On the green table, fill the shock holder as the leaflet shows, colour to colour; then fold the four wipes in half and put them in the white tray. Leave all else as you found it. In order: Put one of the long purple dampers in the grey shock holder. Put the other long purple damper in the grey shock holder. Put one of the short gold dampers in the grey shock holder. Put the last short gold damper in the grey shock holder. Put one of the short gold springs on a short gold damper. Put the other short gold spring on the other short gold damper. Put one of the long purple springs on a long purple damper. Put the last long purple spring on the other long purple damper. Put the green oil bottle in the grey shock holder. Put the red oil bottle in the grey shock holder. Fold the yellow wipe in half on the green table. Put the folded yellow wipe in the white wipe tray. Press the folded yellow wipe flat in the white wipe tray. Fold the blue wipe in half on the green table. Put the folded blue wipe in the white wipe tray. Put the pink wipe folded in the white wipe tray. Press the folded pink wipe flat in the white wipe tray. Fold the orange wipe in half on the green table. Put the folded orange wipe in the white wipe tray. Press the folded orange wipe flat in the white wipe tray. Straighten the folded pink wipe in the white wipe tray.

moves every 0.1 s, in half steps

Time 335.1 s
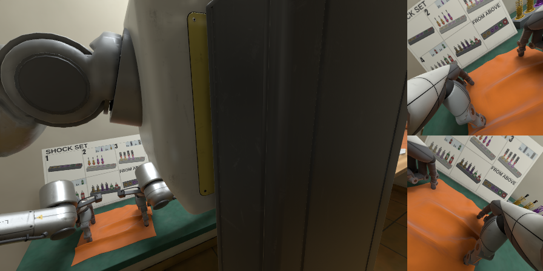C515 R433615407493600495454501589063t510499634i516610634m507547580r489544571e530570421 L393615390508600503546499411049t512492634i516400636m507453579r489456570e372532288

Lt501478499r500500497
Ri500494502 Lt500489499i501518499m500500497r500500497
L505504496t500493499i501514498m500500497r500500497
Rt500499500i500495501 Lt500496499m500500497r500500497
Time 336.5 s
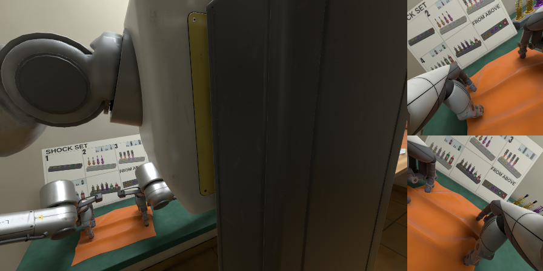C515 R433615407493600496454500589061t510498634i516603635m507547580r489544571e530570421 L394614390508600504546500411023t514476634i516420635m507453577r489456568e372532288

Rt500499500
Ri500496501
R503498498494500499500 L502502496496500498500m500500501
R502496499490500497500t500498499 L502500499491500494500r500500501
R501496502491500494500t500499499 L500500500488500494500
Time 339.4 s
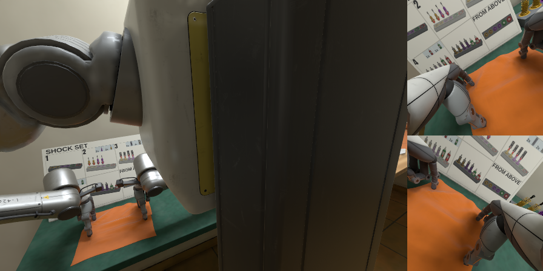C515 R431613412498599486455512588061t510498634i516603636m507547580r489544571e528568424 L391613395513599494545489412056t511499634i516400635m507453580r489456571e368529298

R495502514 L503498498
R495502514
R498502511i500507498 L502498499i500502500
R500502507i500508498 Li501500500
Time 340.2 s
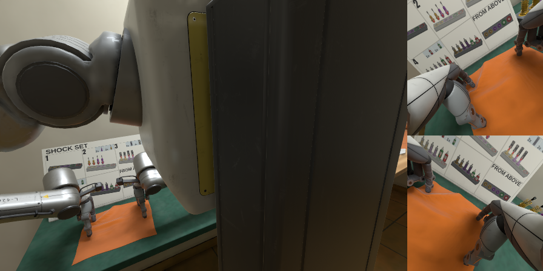C515 R429613415498599486455512588062t510498634i516606635m507547580r489544571e528567425 L391613395513599493545488412054t511499634i516404636m507453580r489456571e368528298

R502498499 L503496500i500496500
R502492499 L502490499i500496500
R502484499i499502500 L503486498
R502480499i500497501e495492511 L505484496i500499500e492486503
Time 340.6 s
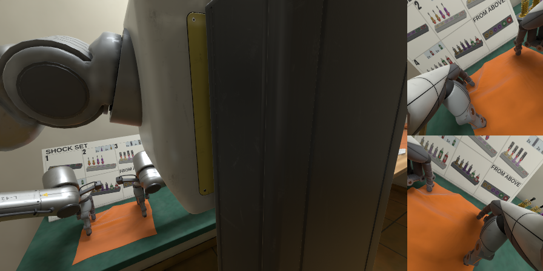C515 R429612415498599486455512588064t510498634i516610634m507547580r489544571e527567425 L391612395513599493545488412056t511499634i516399636m507453580r489456571e367527297

R502484499i500495502 L503486498
L502492499
R503496500
hold
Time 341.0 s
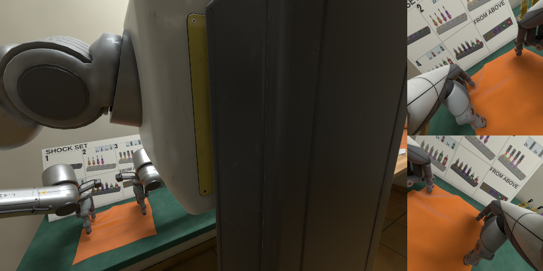C515 R429610415498599485455512588062t510498634i516605636m507547580r489544571e527566426 L391610395513599493545488412056t511499634i516399636m507453580r489456571e367526298

Ri500499500
R503498498t500502500i500499500 L503498498t500498500
R504498495501500502500t501506500i500495500 L505498496503500500500t501495500i500504500
R504498492504500502500t501509500i500492500 L504498495t501492500i500507500
R506500491504502502500t502510500i500490500 L505498494504502502500t502490500i500510499
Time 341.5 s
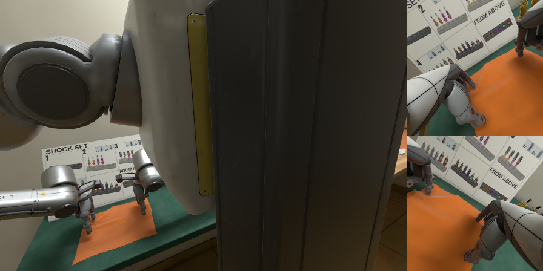C515 R430610414497599487455510589051t511505634i516598636m507547580r489544571e527566426 L391610394513599495545489412048t511493634i516404636m507453580r489456571e367526297

R507500492504502502500t502511500i500490499 L505496494t502489500i500509499
R507498492t502511500i500490499 L505498494504502502500t502490500i500509500
R507498492502502503500t502510500i500490500 L504498495t502491500
R506498491504502502500t501508500i500495500 L504498495504502502500t500498500i500505500
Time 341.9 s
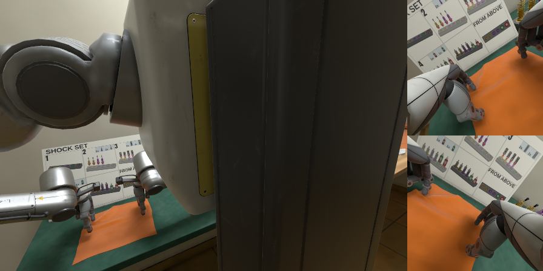C515 R431610412495599490456507590033t513518634i516585635m507547580r489544571e528567425 L392610393511599497544492411031t513481634i516415636m507453580r489456571e367526294

R506498491504502502500t500502500i500495500 L505498494t500499500i500505500
R506498491i500496500 L505500494504500502500
R506498491504500502500t500501500 L505498494504500502500t500499500i500503500
R507498492504500502500 L505498494504502502500i500502500
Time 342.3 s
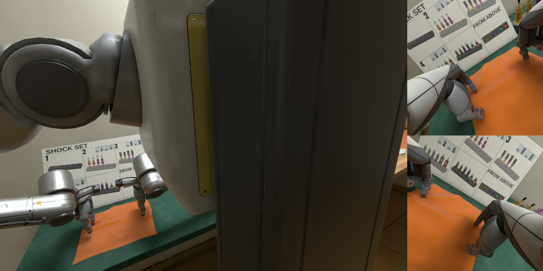C515 R431610410494600492456504590029t513519634i516581635m507547580r489544571e528568423 L393610392510599500544495410029t513481634i516419636m507453580r489456571e368527292

R505500494504502502500t500505499i500494499 L504498495t501491499i501511499m500500498r500500499
R505500494t500499500i500499500 L504498495504502502500t500499500i500501500m500500501r500500501
R506498491503502500500t500500501i500501500 L504498495t500499500i500498500m500500501
R506498491504502502500t500499501 L505498494502502503500m500500501r500500501
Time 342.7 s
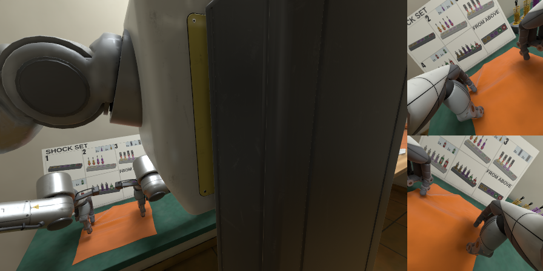C515 R432610409493600495458502591027t514520634i516580635m507547580r489544571e528569422 L393610391509600502542498409025t514478634i517421635m507453581r489456572e369527290

R505498494i500501500 L505498494t500501500
L503498498503500500500
hold
L503498500500500500500
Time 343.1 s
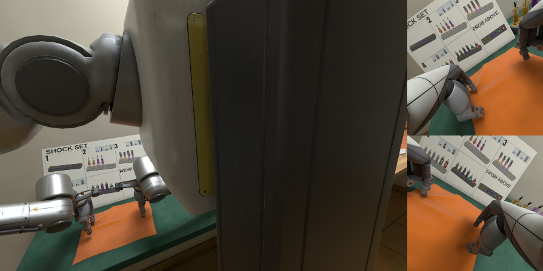C515 R432610409492600495458501591027t514521635i517581635m507547580r489544571e529569422 L393610391508600503542499409026t514479634i517419635m507453580r489456572e370527289

hold
hold
R503502500 L501502502
R501506502 L500506503
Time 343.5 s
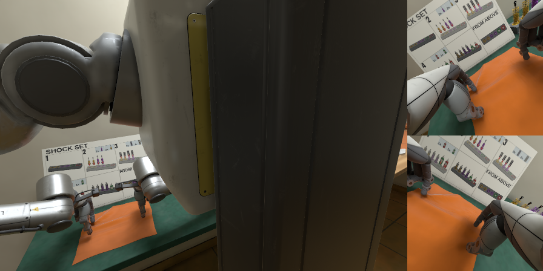C515 R432610409492600495458501591027t514521635i517581635m507547580r489544571e529569422 L393610391508600503542499409026t514479634i517419635m507453580r489456572e370527289

R501510502 L501508504
R502510499 L502508503
R502510499 L503510500
R503508500 L502510499
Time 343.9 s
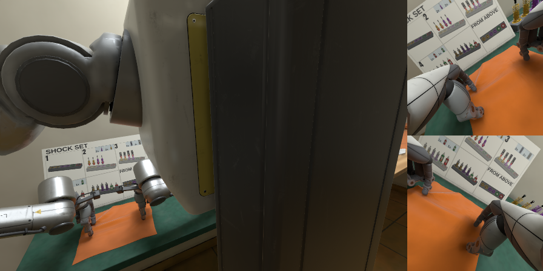C515 R432613409493600495458501591027t514521635i517581635m507547580r489544571e529570421 L393613392508600503542499409026t514479634i517419635m507453580r489456572e370529290

R503508500 L502510499
R503510500e497496502 L502508499
R502508499 L502508499
R502506499 L502506499
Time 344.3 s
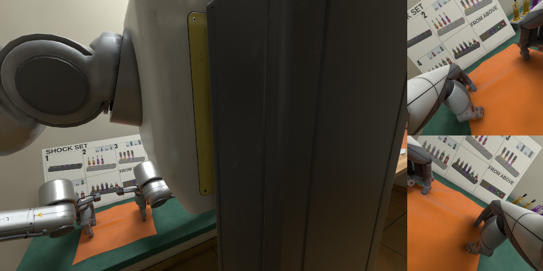C515 R432614409492600496458501591027t514520634i516580635m507547580r489544571e529570421 L393615392508600503542500409026t514479634i517420635m507453580r489456572e371531290

hold
Rt500501499 Li499500500
L502506499
hold
Rt500502500 Lt500498500i499501500
Rt501504500i500496500 Lt501495500i500504500
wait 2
Rt501504500 Lt501495500i500505500
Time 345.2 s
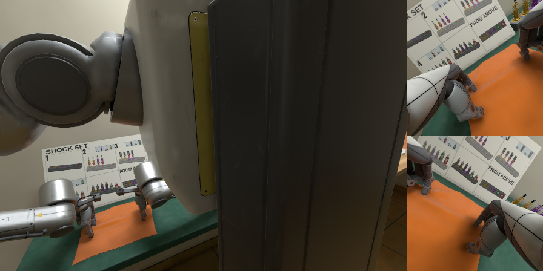C515 R432614409492600496458500591026t514522634i516580635m507547580r489544571e529570421 L393614392508600504542500409025t514478634i516421636m507453580r489456572e371531290

Ri500496500
Lt501495500
Rt501505500 Lt501495500i500501500
Ri500495500 Lt501494500
Rt501505500
Rt501505500 Lt501493500i500501500
Rt501505500i500499500 Lt501488497i501511498m500500499r500500499
Rt501505500 Lt502477494i502522495m500500497r500500497
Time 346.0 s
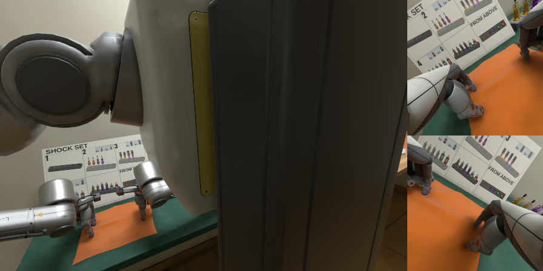C515 R432614409492600496458500591023t514524635i516580636m507547580r489544571e529570421 L393614392508600503542499409023t514476635i516420636m507453580r489456571e371531290

Rt501506500 Lt503468490i504531491m500500496
Rt500502500i500498500 Lt502477492r500500497
Rt501513497i501487498m500500499r500500499 L503500498t500486495i502515495m500500497r500500497
Rt502524493i503477494m500500497r500500497 Lt500487495i502514495m500500497r500500497
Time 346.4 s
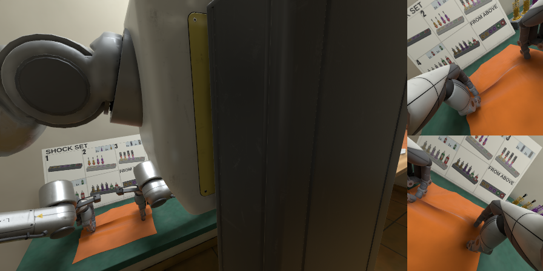C515 R432614409492600496458501591022t514525635i516580636m507547580r489544571e529570421 L393615392508600503542499409000t518455630i518439632m507453576r489456568e371532290

Rt503531490i504469491m500500496 Lt500487495m500500497r500500497
Rt502522492i504473491r500500497 Lt501485494i503516493m500500497r500499497
R503500498t500514495i502486495m500500497r500500497 Lt500485494m500500497r500499497
Rt500514495m500500497r500500497 Lt500485494m500500497r500499497
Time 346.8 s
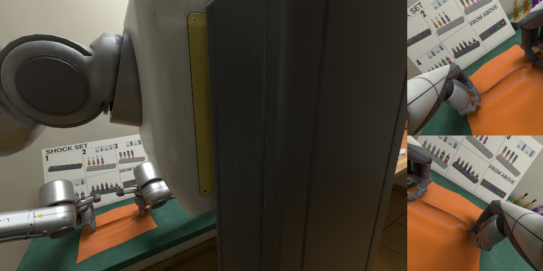C515 R432615409492600496458501591000t518544630i518560631m507547575r489544567e529570421 L393615392508600503542499409000t518454630i519439632m507453572r489455564e371531290

Rt500515495i502486495m500500497r500500497 Lt501485494i502517493m500500497r500499497
Rt501516494i503485494m500500497r500501497 Lt501485494m500499497
Rt501516494i503484494m500500497r500501497 Lt501484494i502518493r500499498
Rt501517493i503483493m500500497r500501497 Lt501484493i502519492r500499499
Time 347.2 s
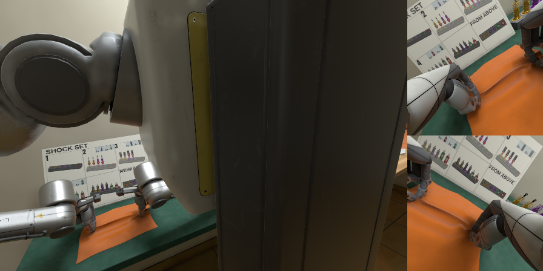C515 R432615409492600495458501591000t518545631i518561632m507547572r489544563e529570421 L393615391508600503542499409000t518454631i520439633m507452568r489454561e371531290

Rt501517493m500500497 Lt501483493m500499499
Rt501518492i503482492m500501498r500501498 Lt501483493i499519491
Rt501518492m500501498 Lt501483493
Rt501518492i503481492m500501499r500502499 Lt501483492i498519491
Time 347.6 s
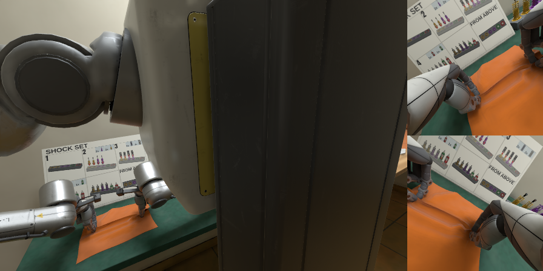C515 R432615409492600495458501591000t518545631i518561633m507548569r489545561e529570421 L393615392508600503542499409000t518454631i518440633m507451567r489454560e371531290

Rt501518492m500501499 Lt501482492
Rt501519492 Lt501482492
Rt502519492 Lt501482492
Rt502519492i504481492 Lt501482492i503520491
Rt502519492 Lt501482492
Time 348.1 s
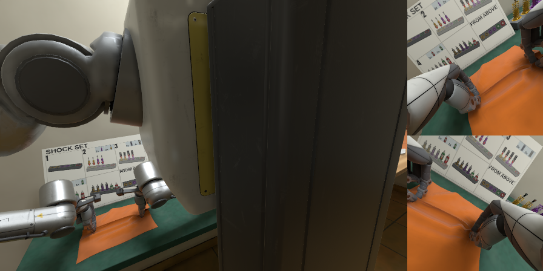C515 R432615409492600495458501591000t518545631i521561633m507549568r489547560e529570421 L393615392508600503542499409000t518454631i522441633m507451567r489454560e371531290

Rt501519492 L502494499t501482492i502520491
Rt502519492i498481491 L502488499t501481492
Rt502519492 Lt502481492
Rt501519492 Lt502481492i501519491
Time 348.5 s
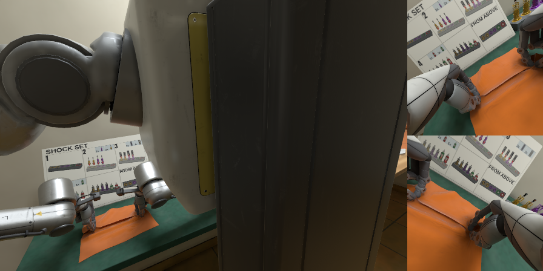C515 R432615409492600495458501591000t518546631i530557633m507549568r489547560e529570421 L393614391508600503542499409000t518454632i519442633m507451567r489454560e371530290

Rt501518492i492485493 Lt502480491
Rt501518492 Lt501480491i503520491
Rt501518492 Lt502480491
Rt502519491i498480490 Lt502480491
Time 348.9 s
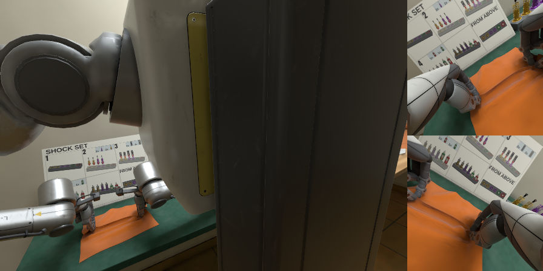C515 R432615409492600495458501591000t518546632i521560634m507549568r489547560e529570421 L393614391508600503542499409000t518454632i519442634m507451567r489454560e371530290

Rt502520491i500479490 L504496499t501487494i502513494m500500502r500501502
Rt502520491 L505494496501500502500t498503500i499499500m500501505r500502506
Rt502521491 Lt497515502i498488502m500503509r500502507
Rt502521491 L505498496t497517502i497486502m500501506r500501506
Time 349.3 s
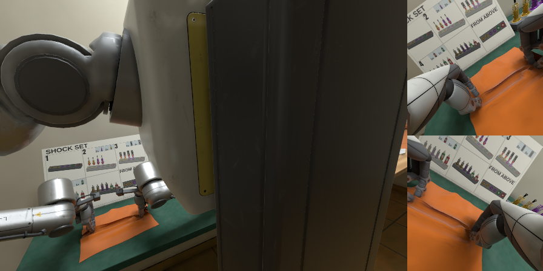C515 R432615409492600495458501591000t518545632i518560633m507549568r489547560e529570421 L393613391508600504542500409001t517462633i518436635m507453574r489456566e371530289

Rt502521491 L505500496t497515502i497487502m500500504r500501506
Rt502521491 L505498496t499506501i499495500m500500502
Rt502521491 L506498495m500500502
Rt502521490 L505500494t499503501m500500502
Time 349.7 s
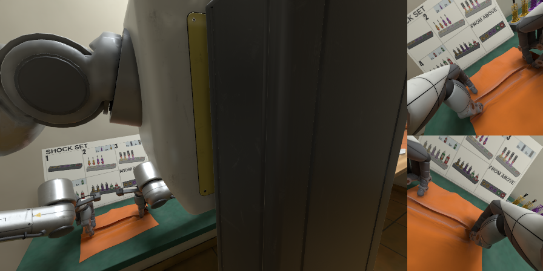C515 R432615409492600495458501591000t518545632i518560634m507549568r489547560e529570421 L394613390508600503542500409014t515471634i517428635m507453577r489457571e371530289

Rt502521490 Lt500502500m500500502
Rt502521490 L503498498m500500502
Rt502521490 Lt500499499m500500502
Rt502521491 Lt500499500
Rt502521491
Rt502521490
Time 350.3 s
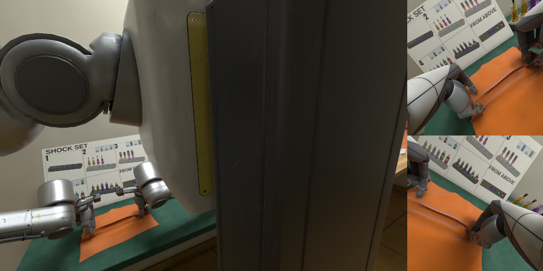C515 R432615409492600495458501591000t518545632i518560634m507549568r489547560e529570421 L394613390508600503542500409015t515471634i517427635m507453580r489457571e371530288

Rt502521490
Rt502521490 L503496500496500498500
Rt502521490 L501496502491500494500
Rt502521490 L500496503486500495500
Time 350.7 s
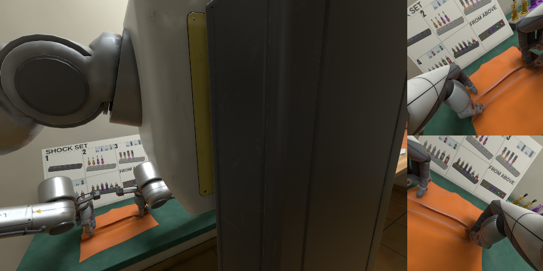C515 R432615409492600495458501591000t518545632i518560634m507549568r489547560e529570421 L394613390510599499542495409015t515471634i517427635m507453580r489457571e370529290

Rt502521490 L500496503485500493500
Rt502521490 L500498503485500493500e482478533
Rt502521490 L501500504489500495500
Rt502521490 L499502508493500498500
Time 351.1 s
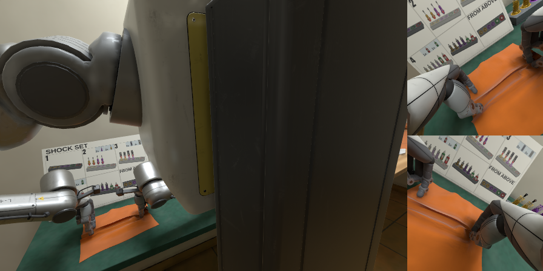C515 R432615409492600495458501591000t518545632i518560634m507549568r489547560e529570421 L394614390514598490542485410015t515471634i517427635m507453580r489457571e367525296

Rt502521491 L497502510
Rt502521491 L495500511
Rt502521490 L497500512
Rt502521490 L495500514i499498501
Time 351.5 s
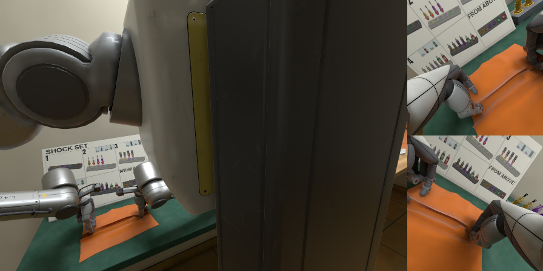C515 R432615409492600496458501591000t518545632i518560634m507549568r489547560e529570421 L392614393515598489542484410013t515471634i517430635m507453580r489457571e367526298

Rt502521490 L495500514i499497501
Rt502521490 L495498514i499495501
Rt502521490 L495498514i499494501
Rt502521490 L495500514i499494501
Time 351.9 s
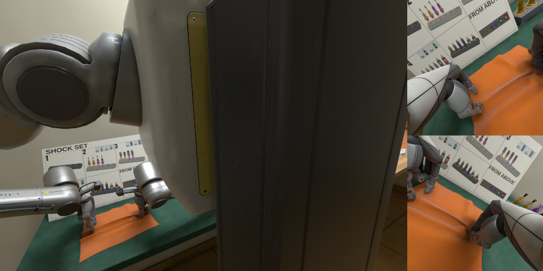C515 R432615409492600495458501591000t518545632i518560634m507549568r489547560e529570421 L391614396515598489542484410013t515471634i517430635m507453580r489457571e366526301

Rt502521490 L495500514
Rt502521490 L495500514i499493501
Rt502521490 L495500514
Rt502521490 L497500512
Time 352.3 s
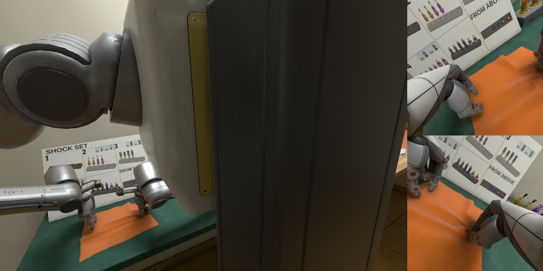C515 R432615409492600496458501591000t518545632i518560634m507549568r489547560e529570421 L389614399515598489541484410013t515471634i517430635m507453580r489457571e366527303

Rt502521490 L497500512i498492502
Rt502521490
Rt502521490 Li498491502
Rt502521490
Rt502521490 Li499490501
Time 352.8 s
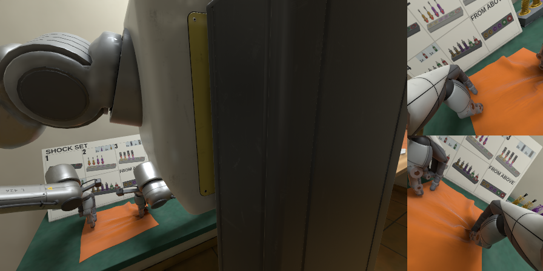C515 R432615409492600496458501591000t518545632i518560634m507549568r489547560e529570421 L389614400515598489541484410014t515471634i516429636m507453580r489457571e366527304

Rt502521490 L500500500
Rt502521490 L500496500t500503500i499486501
Rt502521490 L501490502t499507500i499483500
Rt502521490 L501484502t499508500i499483500
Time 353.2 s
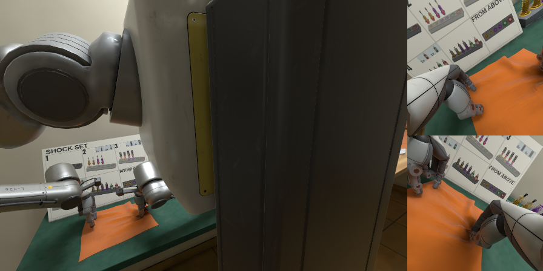C515 R432615409492600495458501591000t518545632i518560634m507549568r489547560e529570421 L389612400515598489542484410025t514475634i515415636m507453580r489457571e366526304

Rt502521490 L502482499i500494499
Rt502521490 L505482494504500502500i501504500
Rt502521490 L509486489507500502500i501509500
Rt502521490 L510490483508500504500
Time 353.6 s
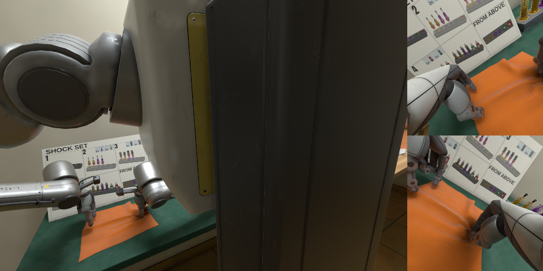C515 R432615409492600495458501591000t518545632i518560634m507549568r489547560e529570421 L389609399513599493542488410028t514479634i516417636m507453580r489457571e365525302

Rt502521490 L510494480509500506500
Rt502521490 L511496482508500504500
Rt502521490 L511498482508500504500
Rt502521490 L511500482507500502500e506500478
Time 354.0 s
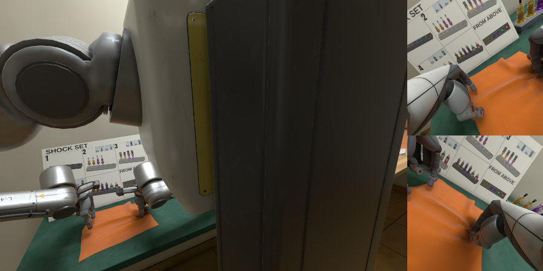C515 R432615409492600495458501591000t518545632i518560634m507549568r489547560e529570421 L391609395510599499542495409027t514480634i516419636m507453580r489457571e367526296

Rt502521490 L511500482507500502500e506500481
Rt502521490 L513502483
Rt502521490 L510504483504500502500
Rt502521490 L508504487
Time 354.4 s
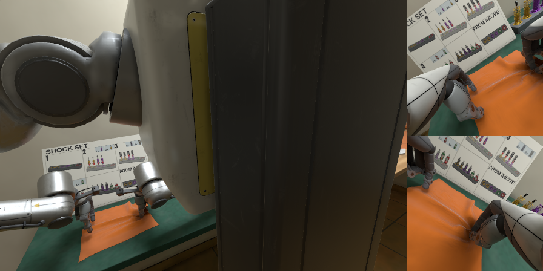C515 R432615409492600495458501591000t518545632i518560634m507549568r489547560e529570421 L393610392508600502542498409027t514480634i516419636m507453580r489457571e369527291

Rt502521490 L507504490503500500500
Rt502521490 L506502495
Rt502521490
Rt502521490
Rt502521490 L502498499
Rt502521490
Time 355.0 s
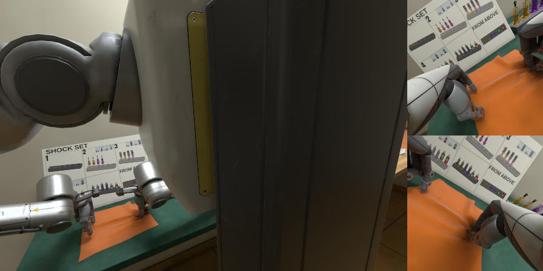C515 R432615409492600495458501591000t518545632i518560634m507549568r489547560e529570421 L393610391509600503542499409027t514480634i516419636m507453580r489457571e370527289

R506498501t502521490
R506492501t502521490
R503486500t502521490
R500482500t502521490
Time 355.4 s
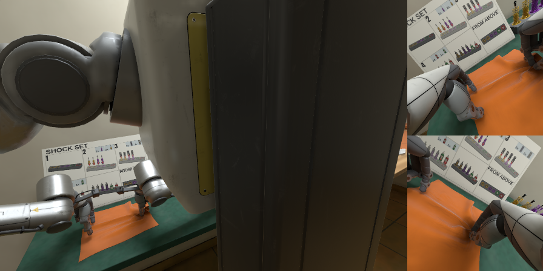C515 R432613409492600495458501591000t518545632i518560634m507549568r489547560e529570421 L393610391509600503542499409027t514480634i516419636m507453580r489457571e370527289

R502480499t502521490
R502480499t502521490
R503480500t502521490
R503482500t502521490
